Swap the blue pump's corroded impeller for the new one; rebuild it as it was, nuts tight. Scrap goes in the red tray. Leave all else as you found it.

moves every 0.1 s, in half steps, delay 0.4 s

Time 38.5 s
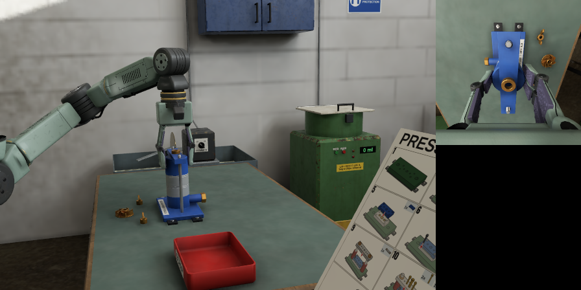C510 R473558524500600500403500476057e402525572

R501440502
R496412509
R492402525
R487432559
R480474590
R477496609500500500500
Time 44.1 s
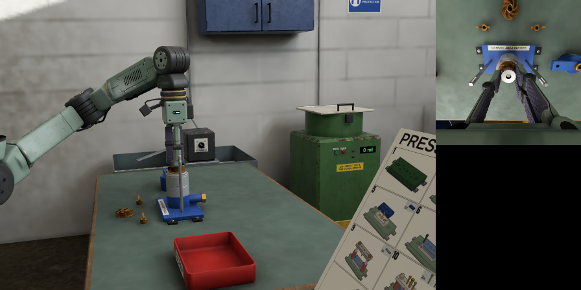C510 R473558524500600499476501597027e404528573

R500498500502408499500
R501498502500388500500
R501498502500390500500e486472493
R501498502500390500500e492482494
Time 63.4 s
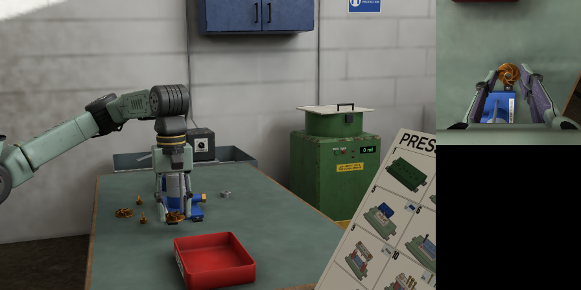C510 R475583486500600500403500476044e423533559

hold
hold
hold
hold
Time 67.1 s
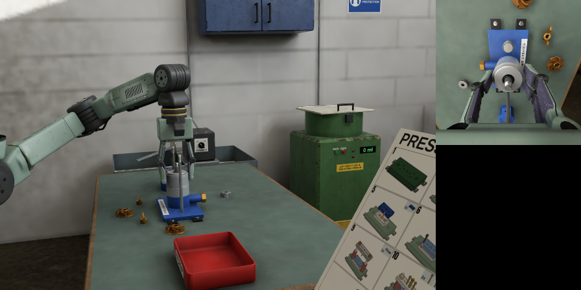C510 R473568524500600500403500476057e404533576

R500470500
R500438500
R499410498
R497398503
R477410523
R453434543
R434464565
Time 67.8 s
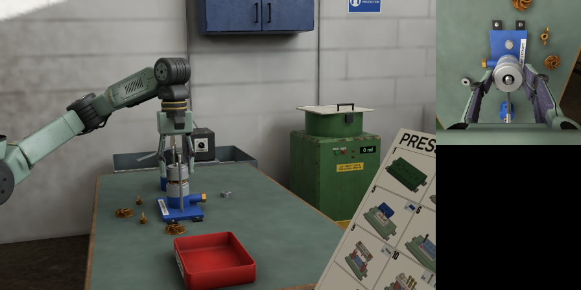C510 R473560524500600500403500476057e404528573

R426488573e420506543
R421502576e408508545
R422508574e407508539
R425526571e399506532
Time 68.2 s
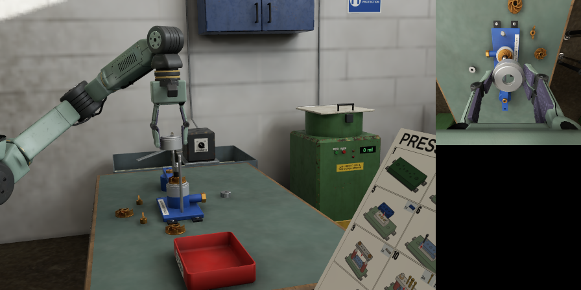C510 R467543530501600500403501476057e396523575

R434548563e402512528
R454576545e425534528
R475594525e453544525
R490608511e460528514
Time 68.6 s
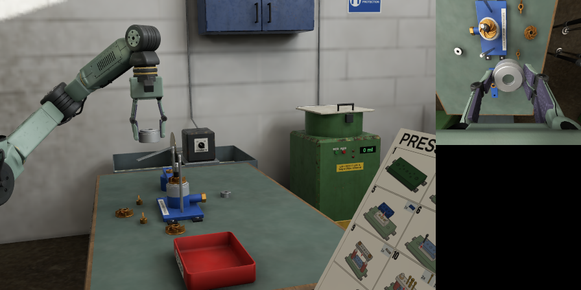C510 R450544546501600500403501476057e375525583

R495608503e470522510
R498598501e482528511
R500586500e491536513
R500562500
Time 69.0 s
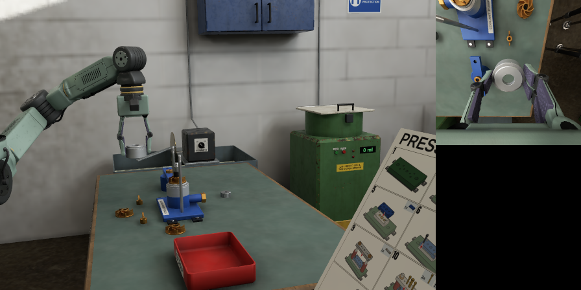C510 R442561555500600500403500476057e362532588

R499538498500500500517
R500518500
R500504500
R500500500
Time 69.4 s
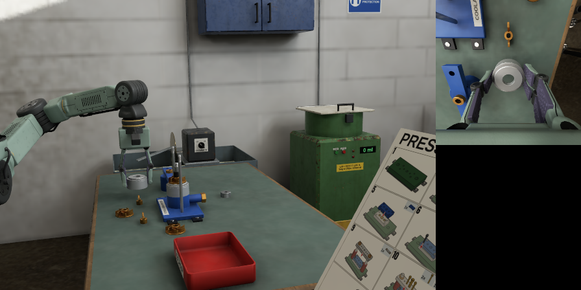C510 R441582555500600500403500476057e360538591

hold
hold
hold
hold
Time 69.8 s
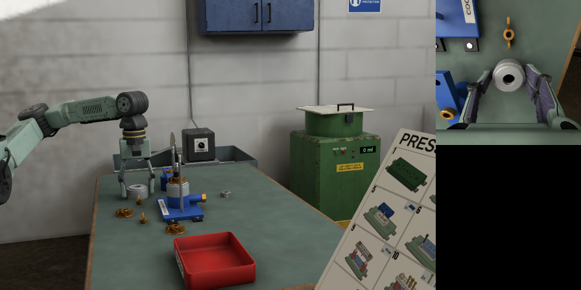C510 R441586555500600500403500476072e360539591

R500474500
R500446500
R500420500
R500406500
R502398499
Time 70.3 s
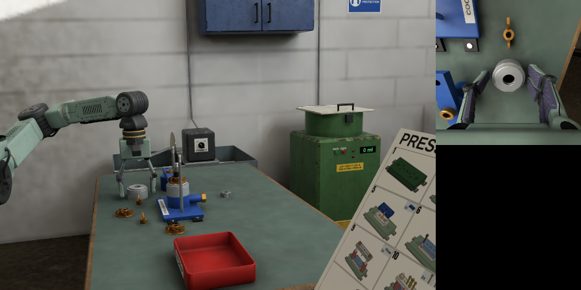C510 R441584555500600500403500476074e360538591

R505400495500500500460
R516404483
R530414472e554462476
R550436452
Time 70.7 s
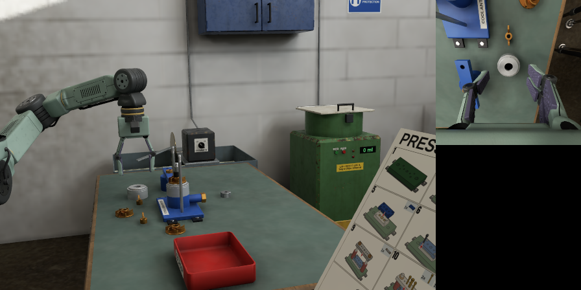C510 R441565555500600500403500476074e361530588

R564462438e588476471
R571484432e589484469
R575496429
R575500429
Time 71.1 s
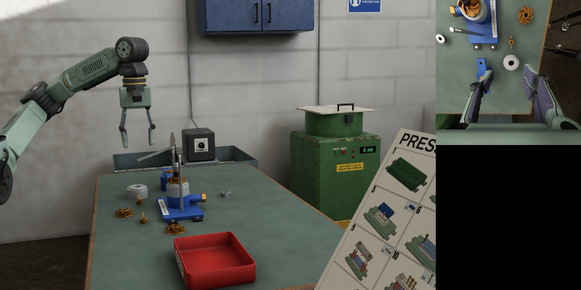C510 R448546549500600500403500476050e372521582

R573506429
R561530441
R545558459
R525576477
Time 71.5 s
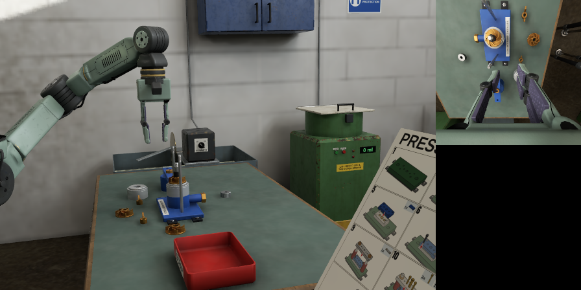C510 R463544534499600500403499476034e390517574

R509580494
R500564500
R501542502
R500520500
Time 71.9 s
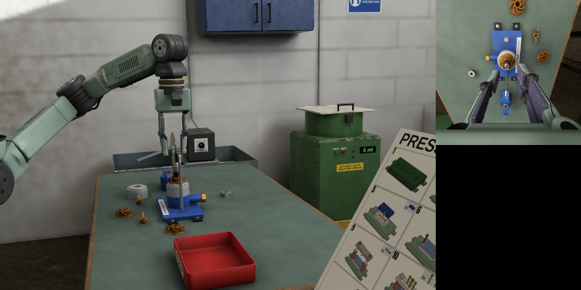C510 R473555524499600500403499476034e401520570

hold
hold
R500500500500500500466
hold
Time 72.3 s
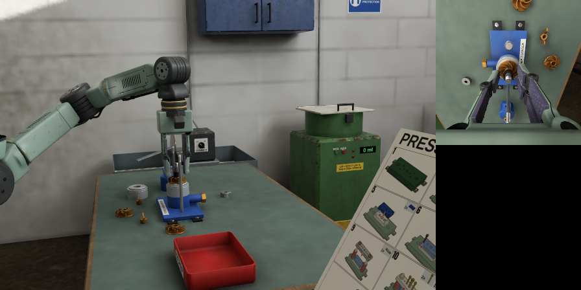C510 R473564524500600500403500476034e401525573

hold
hold
hold
hold
hold
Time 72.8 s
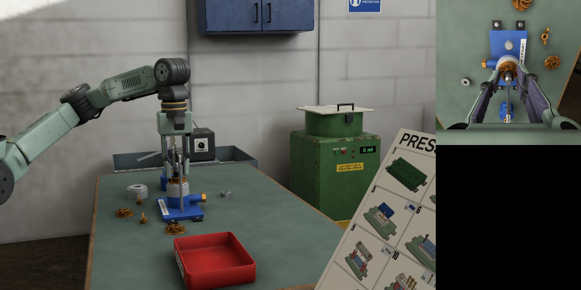C510 R473565524500600500403500476026e401525573

hold
hold
hold
R500470500
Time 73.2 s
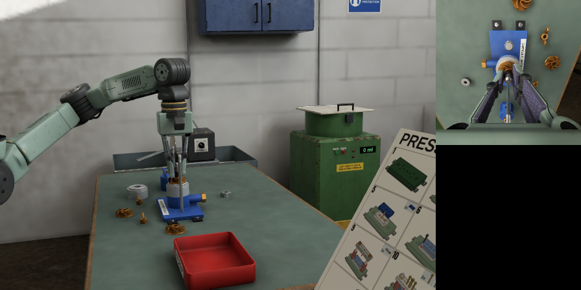C510 R473565524500600500403500476016e401525573

R502436499
R508410498
R521406494
R556436485
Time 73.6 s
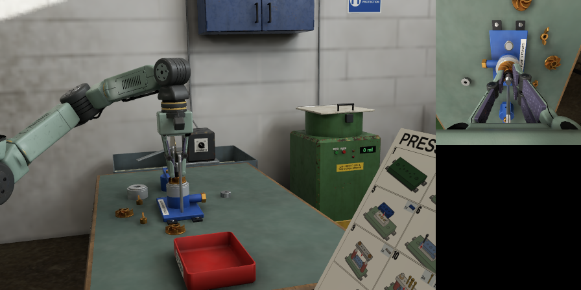C510 R473564524500600500403500476016e401524573

R589472477
R601512474
R595542475
R566576485
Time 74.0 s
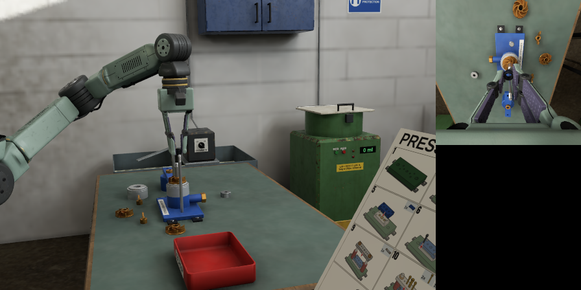C510 R477546523500600500403500476016e406517564

R537602492
R514616498
R504614499
R500604500
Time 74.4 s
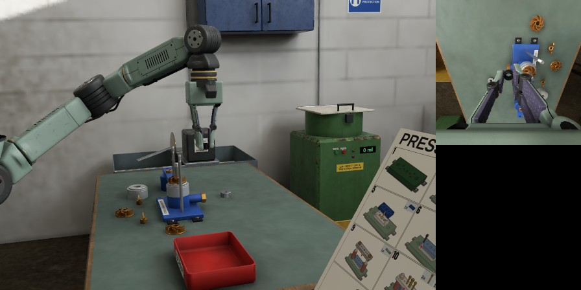C510 R496549518499600500403499476016e421521553

R500594500
R500572500
R500546500500500500518
R498520501
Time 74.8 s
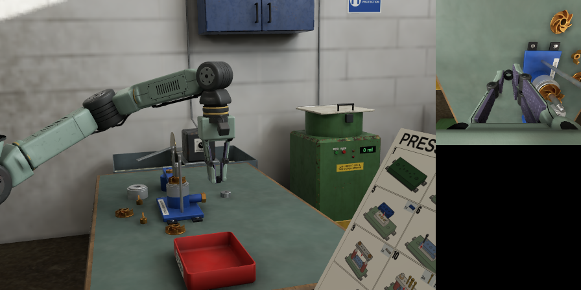C510 R499573518500600500403500476016e421532560

hold
hold
hold
hold
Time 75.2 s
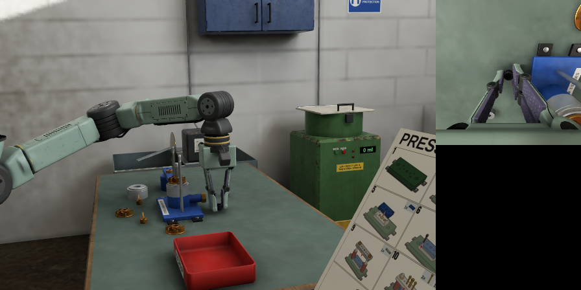C510 R499587518500600500403500476018e422537562

hold
hold
R502476499
R502446499
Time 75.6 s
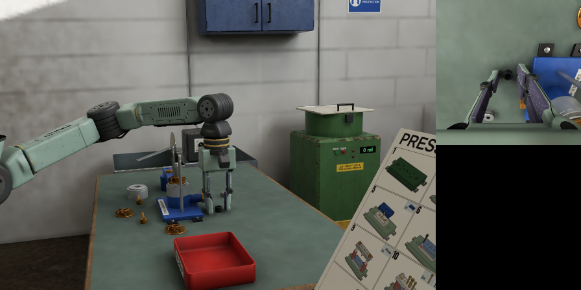C510 R499587518500600500403500476034e422537562

R499420498
R498404501
R498400501
R498400501
R490402503
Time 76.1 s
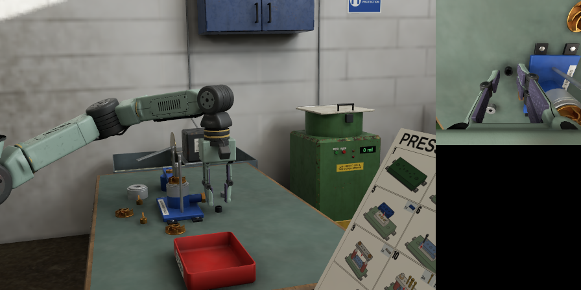C510 R499577517500600500403500476034e421532560

R475410507500500500528
R446432514
R421458521
R405484525e422480559
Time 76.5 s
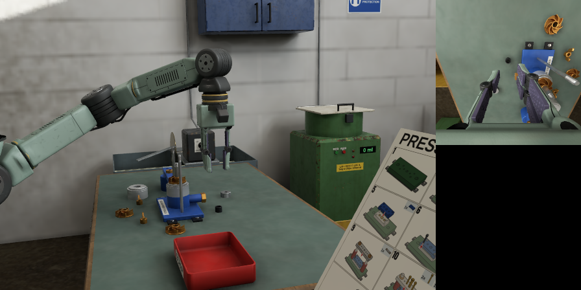C510 R498555518500600500403500476034e421523554

R407508522e421490562
R434546517
R461580510
R485592504
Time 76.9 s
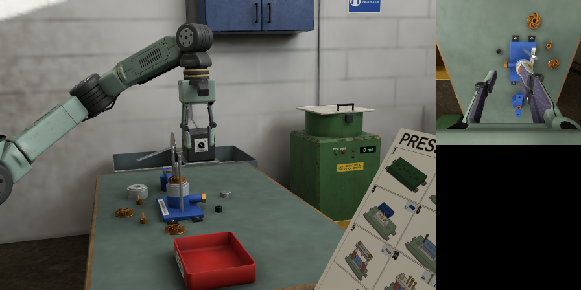C510 R483544522501600500403501476055e409517561

R496584501
R500562500
R500540500
R500522500
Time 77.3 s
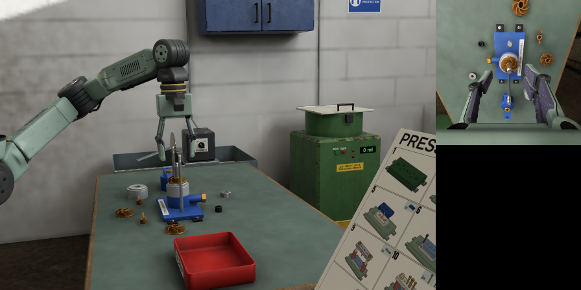C510 R473558524500600500403500476062e400522572

hold
hold
R500498500500500500460
R500498500500500500460
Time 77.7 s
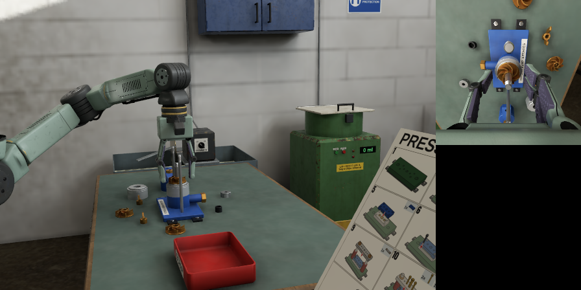C510 R473568524500600500403500476062e401526574

R500500500500500500460
R500500500500500500460
R500500500500500500460
R500500500500500500490
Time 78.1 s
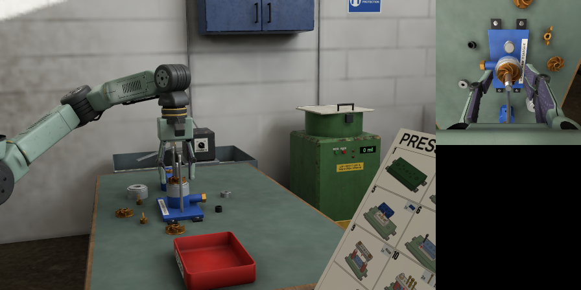C510 R473568524500600500403500476055e401526574

R500500500500500500490
R500500500500500500490
hold
hold
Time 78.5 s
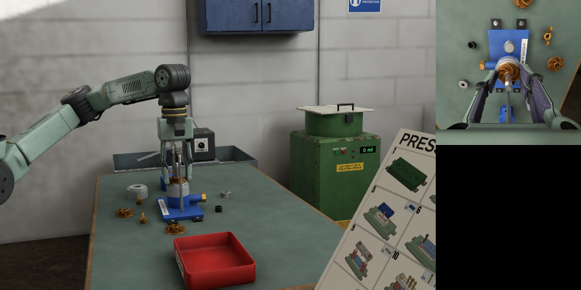C510 R473568524500600500403500476044e401526574

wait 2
R500472500
R500440500
R498412499
R496402493
R483416467
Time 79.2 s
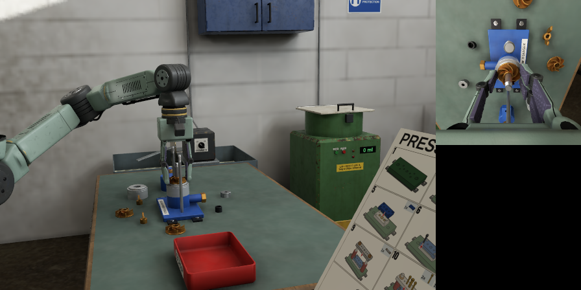C510 R473568524500600500403500476044e401525574

R467446436500500500500e509478477
R456474417e516496483
R452492409e516496483
R450502402e526500481
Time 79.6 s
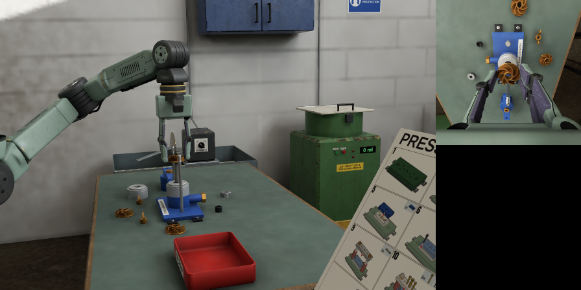C510 R473549523500600500403500476044e401517568

R451508405e534508481
R452528409e530508482
R459550422e536524487
R472576447e539546500
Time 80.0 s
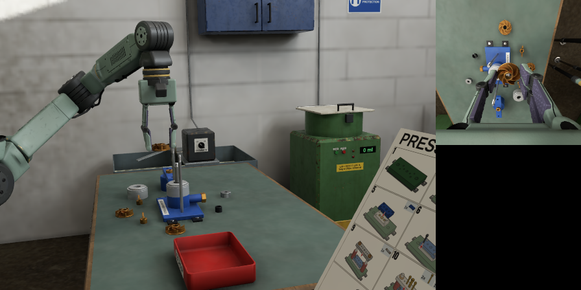C510 R463544505500600500403501476044e405516564

R486598469e532556512
R495606487
R497608497
R500598500
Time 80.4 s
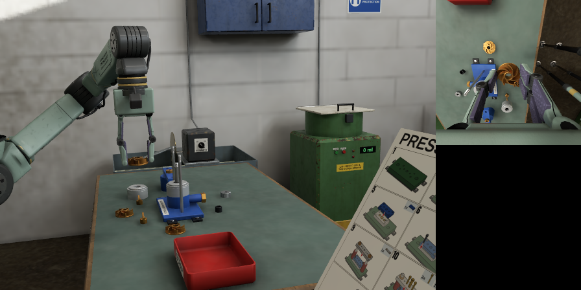C510 R453551487500600500403500476044e412521561

R500590500
R500562500
R500540500500500500518
R500520500
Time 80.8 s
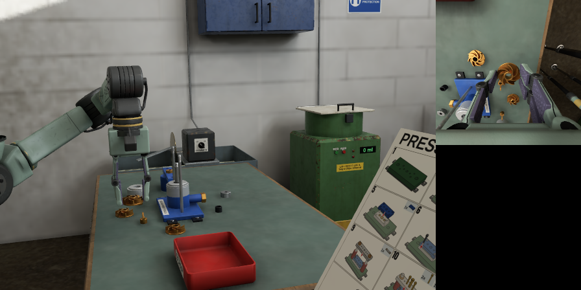C510 R452574484500600500403500476044e416531565

hold
hold
hold
hold
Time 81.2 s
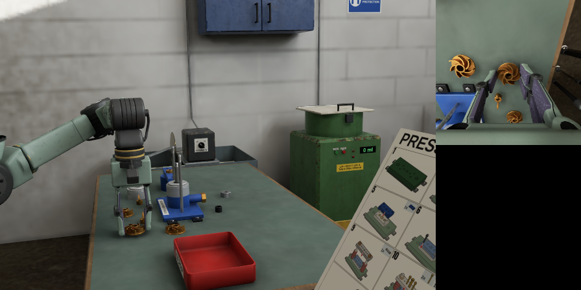C510 R452587484500600500403500476046e417535566

hold
hold
R501474502
R501444502
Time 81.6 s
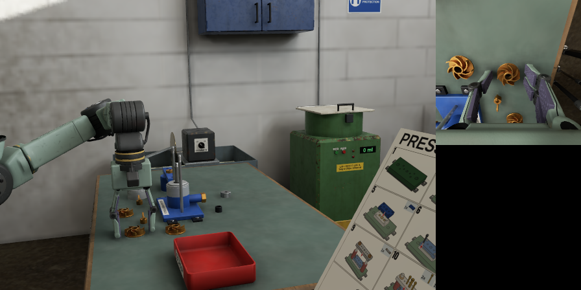C510 R452587484500600500403500476062e417535566

R500418500
R500404500
R500398500
R501400504500500500512
R508404516
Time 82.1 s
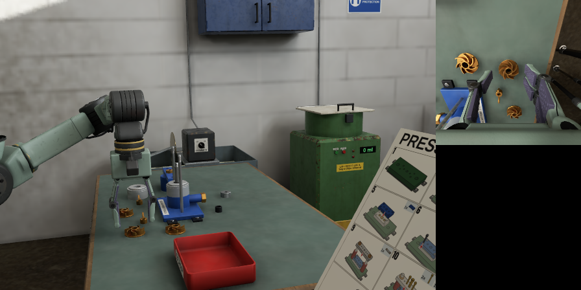C510 R452577484500600500403500476062e415531565

R517410535
R532432558
R541456578
R548480589
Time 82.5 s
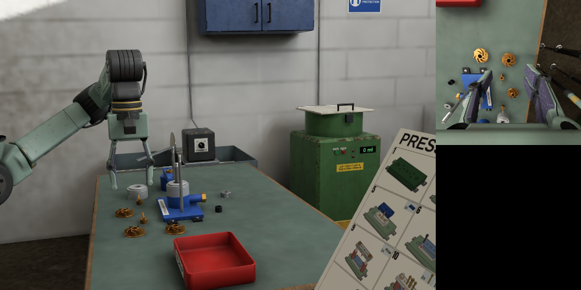C510 R453555486500600500403500476067e413522562

R549494593
R549502595
R546508589
R543528578e487518522
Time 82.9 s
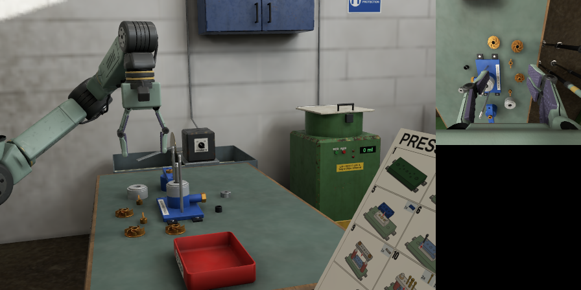C510 R461544501500600499403500476074e410522565

R535552561e477508523
R520578538e476516527
R506594515
R501598502
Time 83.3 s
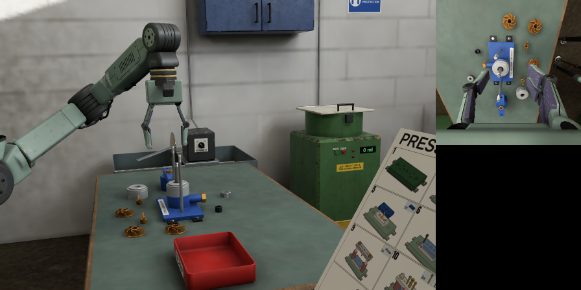C510 R471546519500600499403499476074e408526569

R499590498
R499566498
R500542500
R500520500
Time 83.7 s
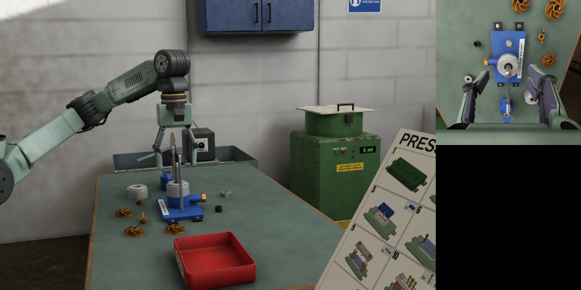C510 R473565524500600500403500476074e404532575

hold
hold
R500498500500500500460
R500500500500500500460
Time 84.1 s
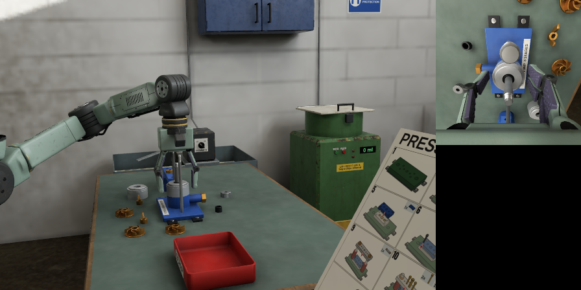C510 R473575524500600500403500476074e404537577

R500500500500500500460
R500500500500500500460
R500500500500500500460
R500500500500500500460
R500500500500500500490
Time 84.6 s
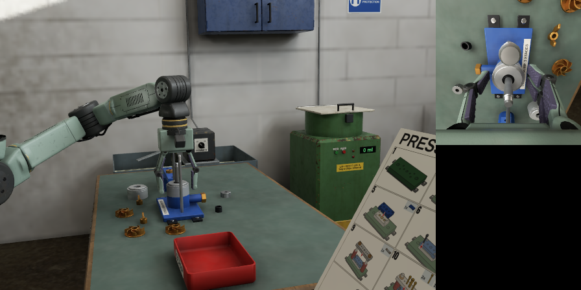C510 R473575524500600500403500476067e404537577

R500500500500500500490
R500500500500500500490
hold
hold
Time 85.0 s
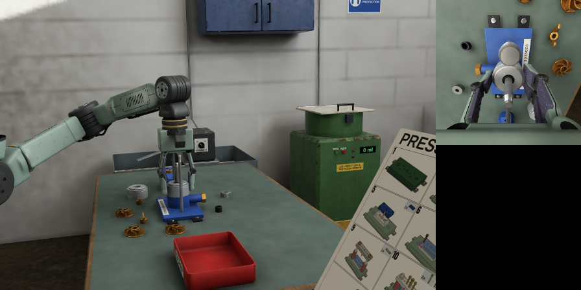C510 R473575524500600500403500476057e404537577

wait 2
R500472500
R500440500
R499412498
R500396500
R502390506
